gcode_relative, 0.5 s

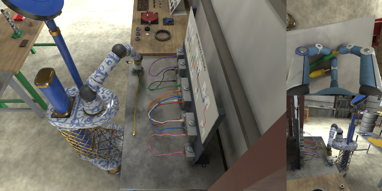R 331 508 4, -15 36 -92, 64 75 19, 26, tips 0 -20 132, 19 11 132, -18 11 131. Base. Camera 475 -745 1305, -4 59 -81, 100 3 -3

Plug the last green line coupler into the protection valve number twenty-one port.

G91 G1 X1.0 Y-4.9 Z-6.7 A0.1 B-0.1 C0.2 S16.4
M100 (thumb) 0.0 6.9 -0.2
M100 (index) -2.6 -2.5 -0.7
M100 (middle) 4.5 -2.8 0.6
